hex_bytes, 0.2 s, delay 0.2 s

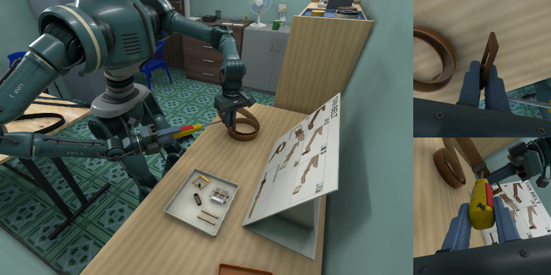R -108 446 578, 90 1 43, 12 -96 -25, 28. L 84 447 636, 0 100 2, -91 1 -42, 8. Base. Camera 568, 0 63 78, 100 1 0

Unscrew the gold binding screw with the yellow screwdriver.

8037FC80A7E17F8A1CFCA800800800800800800FFF800800800
